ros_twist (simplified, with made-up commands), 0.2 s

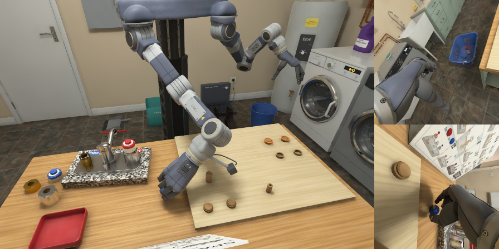R 606 -304 25, -44 -33 -83, 59 -81 0, 18, tips 15 24 124, 15 70 125, 6 44 74, -10 40 66, -21 39 59. L 348 424 169, 0 0 -100, -80 -60 0, 96, tips 15 12 123, 21 -106 124, 4 -106 125, -13 -107 122, -28 -104 102. Base. Camera 1005 -417 539, -76 34 -55, 42 91 -2

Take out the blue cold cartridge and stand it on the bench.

right_twist: {linear: {x: 0.000, y: 0.000, z: 0.000}, angular: {x: 0.00, y: 0.00, z: 0.00}}
right_gripper: {position: 0.012}
right_thumb: {thumb_x: -0.001, thumb_y: 0.018, thumb_z: 0.000}
right_index: {index_x: 0.002, index_y: -0.021, index_z: 0.000}
right_middle: {middle_x: 0.000, middle_y: 0.000, middle_z: 0.000}
right_ring: {ring_x: 0.000, ring_y: 0.000, ring_z: 0.000}
right_little: {little_x: 0.000, little_y: 0.000, little_z: 0.000}
left_twist: {linear: {x: 0.000, y: 0.000, z: 0.000}, angular: {x: 0.00, y: 0.00, z: 0.00}}
left_gripper: {position: 0.096}
left_thumb: {thumb_x: 0.000, thumb_y: 0.000, thumb_z: 0.000}
left_index: {index_x: 0.000, index_y: 0.000, index_z: 0.000}
left_middle: {middle_x: 0.000, middle_y: 0.000, middle_z: 0.000}
left_ring: {ring_x: 0.000, ring_y: 0.000, ring_z: 0.000}
left_little: {little_x: 0.000, little_y: 0.000, little_z: 0.000}
cmd_vel: {linear: {x: 0.000, y: 0.000}, angular: {z: 0.00}}
